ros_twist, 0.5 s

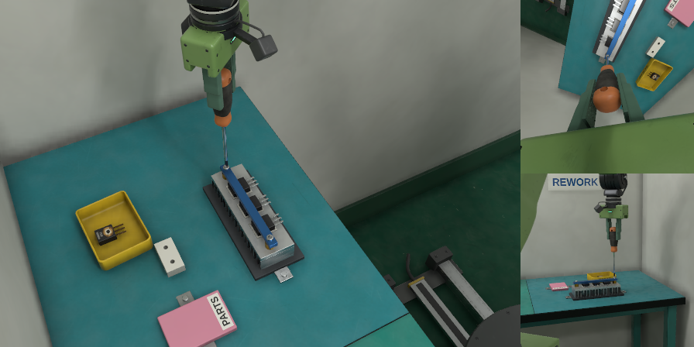R 790 -57 223, 0 0 -100, 23 97 0, 31. Base. Camera 625 533 769, 12 -64 -76, -99 -17 -1

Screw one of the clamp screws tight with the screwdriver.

twist: {linear: {x: 0.001, y: -0.005, z: 0.000}, angular: {x: 0.00, y: 0.00, z: 1.54}}
gripper: {position: 0.001}
cmd_vel: {linear: {x: 0.000, y: 0.000}, angular: {z: 0.000}}
